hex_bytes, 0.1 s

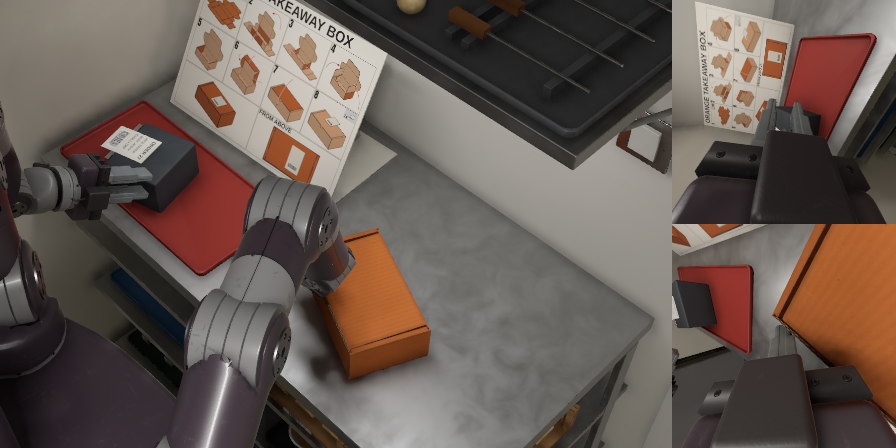R -69 1256 1014, -24 77 59, 77 52 -36, 0. L -322 1173 1123, 75 44 50, -29 89 -34, 23. Base. Camera 1311, 0 75 66, 100 0 0

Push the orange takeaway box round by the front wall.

8A5837831800800800FFF6E98257B08427D6819B3B800800800
